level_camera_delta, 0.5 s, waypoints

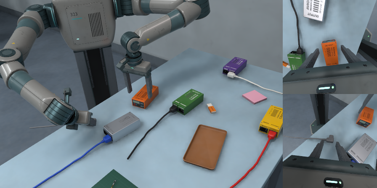R -287 702 844, 9 74 66, 99 2 -16, 52. L -63 676 1001, 5 100 8, -87 0 50, 96. Base. Camera 748, -5 56 82, 100 8 0

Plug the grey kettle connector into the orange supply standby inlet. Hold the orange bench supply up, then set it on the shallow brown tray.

R504520521494500504496 L500551499500501500492 B500500500
